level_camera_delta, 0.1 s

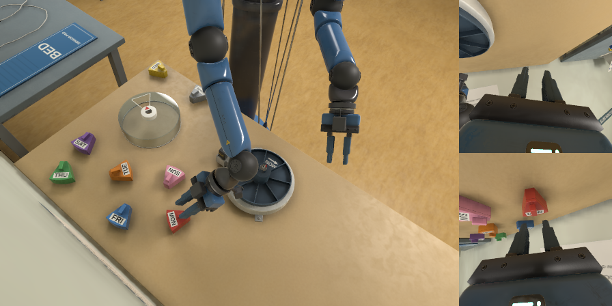R -75 794 296, -68 69 -25, 34 0 -94, 30. L 343 688 409, -1 60 -80, 88 -38 -29, 30. Base. Camera 1677, 6 85 52, 100 -7 0

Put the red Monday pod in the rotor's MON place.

R492519496500500500500 L500500500 B500500500
